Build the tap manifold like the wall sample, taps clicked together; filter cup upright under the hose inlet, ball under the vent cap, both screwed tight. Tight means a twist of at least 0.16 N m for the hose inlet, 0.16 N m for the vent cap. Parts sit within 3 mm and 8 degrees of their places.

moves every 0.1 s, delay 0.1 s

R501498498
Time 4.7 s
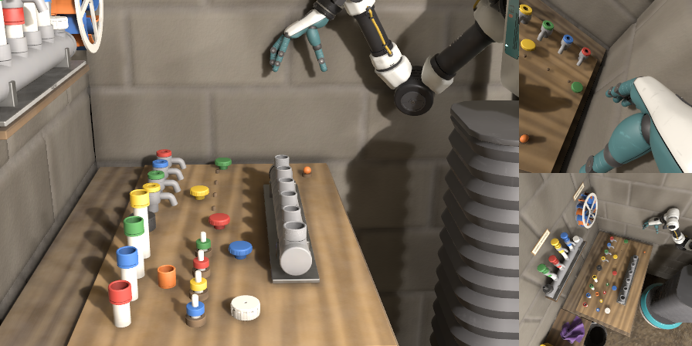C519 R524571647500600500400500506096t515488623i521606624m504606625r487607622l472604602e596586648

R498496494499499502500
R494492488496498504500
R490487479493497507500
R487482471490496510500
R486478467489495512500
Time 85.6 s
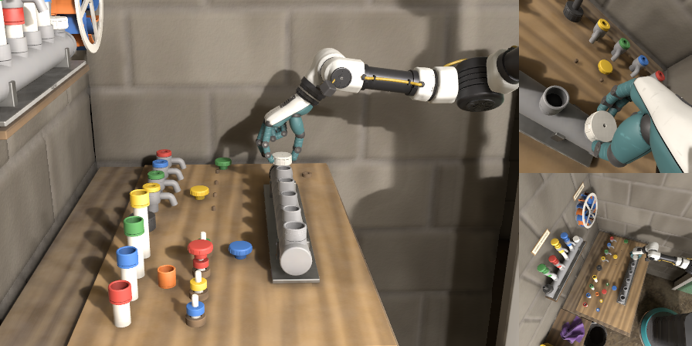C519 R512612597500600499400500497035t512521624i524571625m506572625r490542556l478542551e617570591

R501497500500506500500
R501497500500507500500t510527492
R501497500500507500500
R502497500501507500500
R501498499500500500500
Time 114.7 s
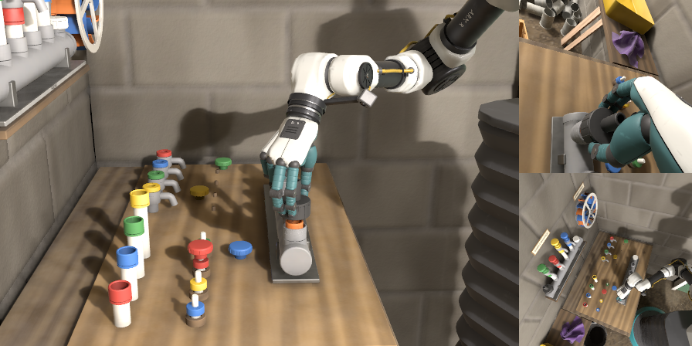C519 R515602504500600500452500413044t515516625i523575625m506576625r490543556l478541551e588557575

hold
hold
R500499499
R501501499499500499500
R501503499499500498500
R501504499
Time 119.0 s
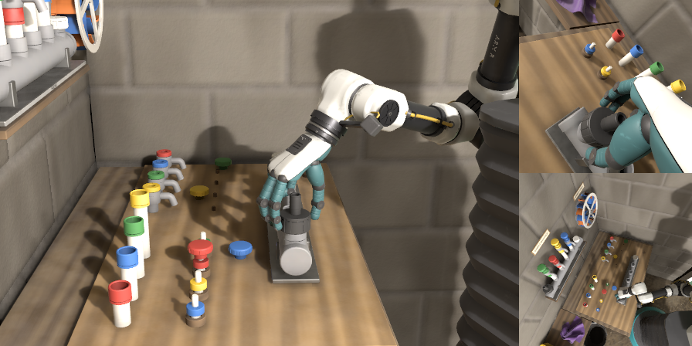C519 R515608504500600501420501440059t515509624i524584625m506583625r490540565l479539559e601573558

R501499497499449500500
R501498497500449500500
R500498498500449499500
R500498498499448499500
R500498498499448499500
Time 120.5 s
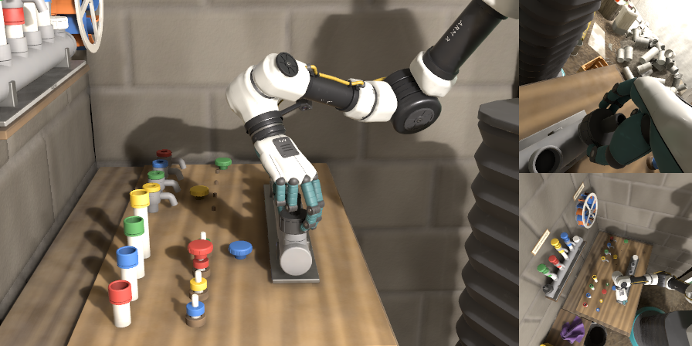C519 R515608503500600500559500419049t515513625i524578626m506578625r490540566l479539559e571570550

Ri500495500
Ri500494500m500496500
Rt500504500i500499500m500499500
Rt500513499i499496499m500497499r500500498l500501499
Rt501521497i499493498m500494498r500500497l501500497
Rt501522496i499491498m500492497
Rt501522496i499488498m500489497r500500497l501500497
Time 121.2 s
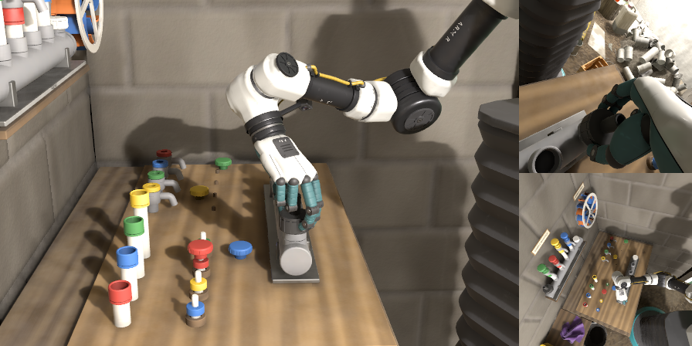C519 R515608503500600500559500419044t516515624i524574625m506575625r490540564l479539558e571570550

Rr500500497
Rl500500498
Rr500500497l500500498
hold
Rr500501497l500501498
R501498500
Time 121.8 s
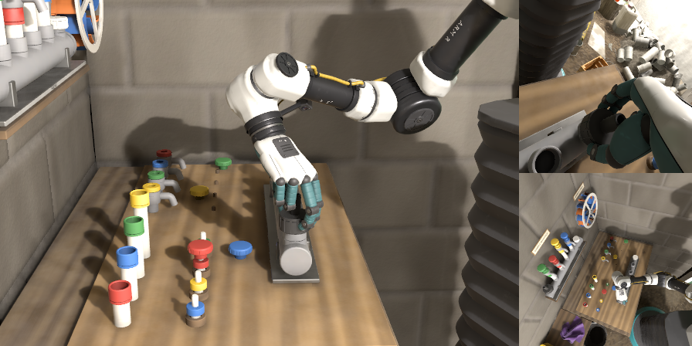C519 R515608503500600500559500419044t516515624i524573626m506574625r490540559l479539554e571570550

hold
R502498500r500501499l500501499
hold
hold
R501498500501520500500r499501499l500501499
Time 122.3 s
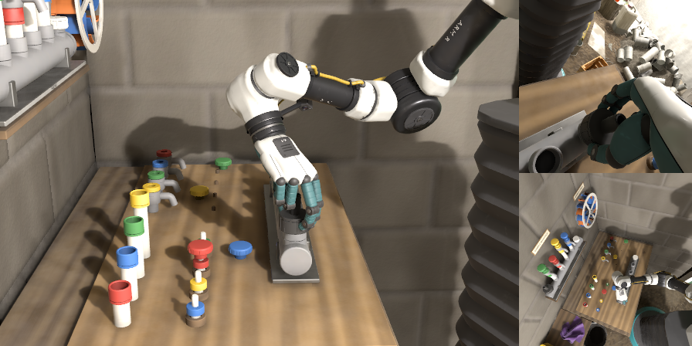C519 R516608503500600500559500419044t515515624i524573626m506574625r490541557l478541552e571569550

R501499499501540500500
R501499500500550501500
R501499500500552501500
R501499500500551500500
R500499500500551500500t505521496r500501500
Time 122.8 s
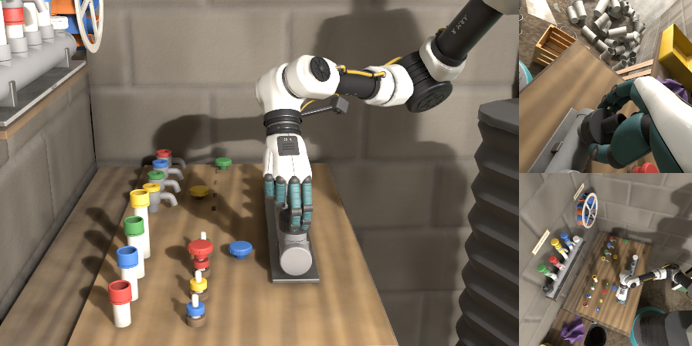C519 R516608503500600501501501400043t513515624i524573626m507575625r490542556l478542551e581562567

R500499500500551501500
R501499500500552501500
R501499500501552500500
R501499500501553500500
R501499500501552500500
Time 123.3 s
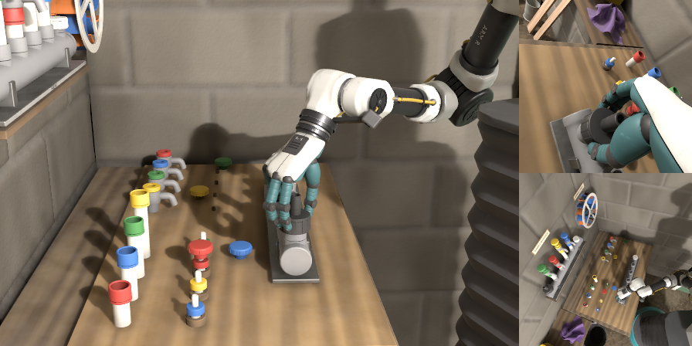C519 R515608504501600499417500445044t515516624i525574626m507575625r490543556l478542551e605577552

R502498500501549500500t502515498i498491498m499491498
R502498500501532499500t500505500i499497500m500497500
Rt500499500i500501500m500501500
Rt500496500i501503500m501503500
R502499500501501500500t500495500i500504500m500504500
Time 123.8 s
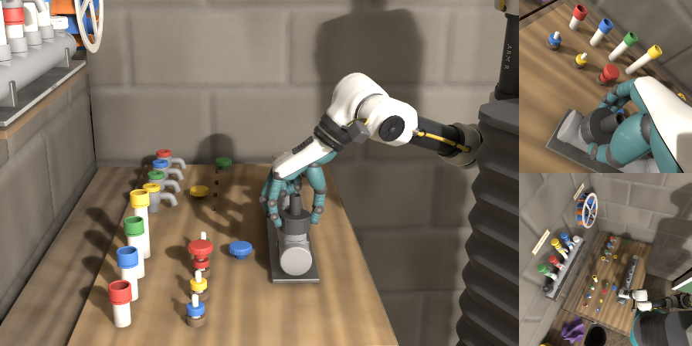C519 R515608504500600499400500497046t515515625i524576626m506577626r490543556l478542551e611584530

Rt500493499i499509499m500507499r500499502l501498502
Rt500497500i499509499r500498506l500499503
Ri499505499m500503500r500499504l501498506
Ri500499500r500499503l500499504
Rr500500502
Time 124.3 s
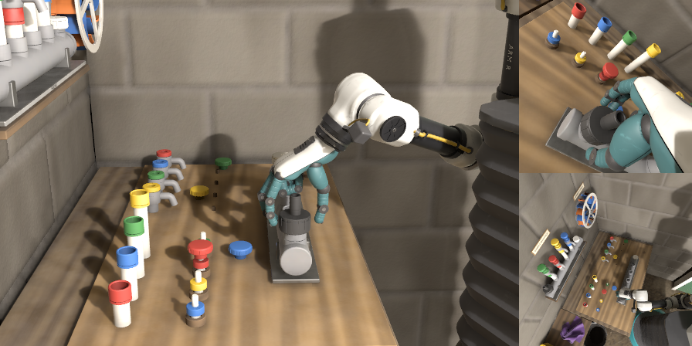C519 R516608504500600500400500498061t515509624i524586625m507584625r490541561l478540556e612584529

R500498499500496500500l500500502
R500499499500480500500r500500502
R500499499500461500500r500500502
R500499499500451500500r500500502l501500501
R500499499500449500500r500500502l501500501
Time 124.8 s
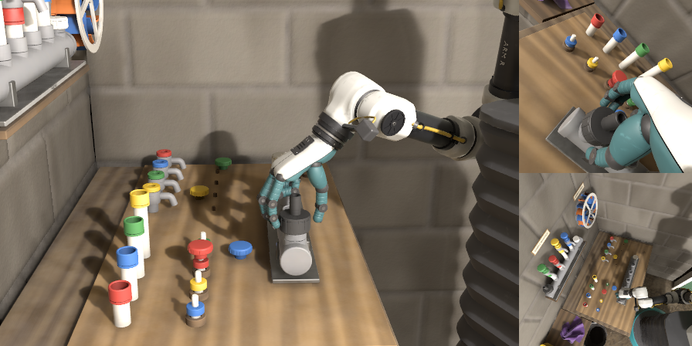C519 R515608504500600501407500463059t515509624i524584625m507584625r490541564l478540558e605577551

R501499498500448500500
R501498498499448500500
R500498497499449499500
R500498498499449499500
R500498498499449500500
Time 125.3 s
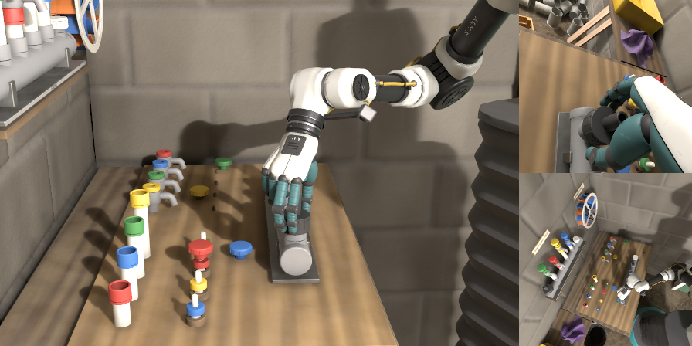C519 R516609504500600501473501404059t515509624i524584625m507584625r490541565l479539559e585561570

R500497499499448500500
R500498498499448500500
R500498498500451499500
R501498498500468499500
hold
